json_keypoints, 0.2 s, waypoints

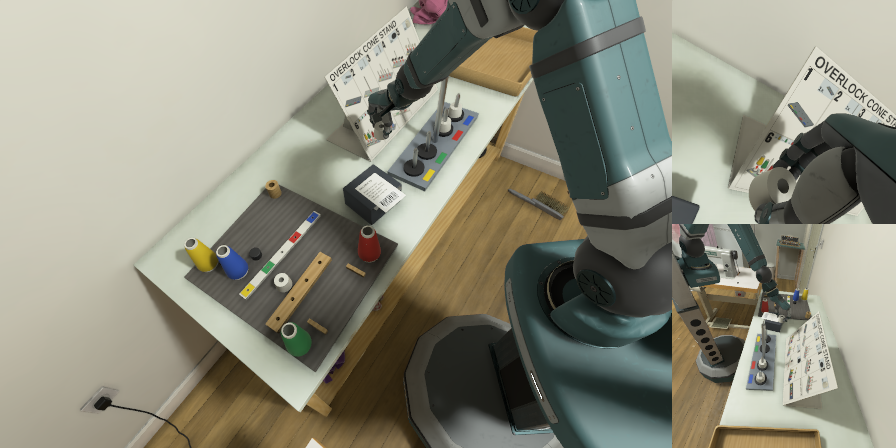R 306 -544 972, 0 -1 -100, 39 -92 0, 32, tips 15 22 125, 21 69 125, 4 69 125. Base. Camera 380 178 1636, 7 -55 -83, -99 4 -11
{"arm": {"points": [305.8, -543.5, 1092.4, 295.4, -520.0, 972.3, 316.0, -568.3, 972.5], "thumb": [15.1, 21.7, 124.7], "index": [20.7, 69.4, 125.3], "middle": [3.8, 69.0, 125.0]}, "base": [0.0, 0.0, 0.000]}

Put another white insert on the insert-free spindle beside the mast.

{"arm": {"points": [253.1, -559.8, 1099.7, 247.2, -542.0, 979.7, 258.6, -577.8, 979.7], "thumb": [15.0, 27.0, 124.1], "index": [20.4, 64.6, 124.4], "middle": [3.9, 67.7, 124.8]}, "base": [0.1, 0.0, 0.000]}
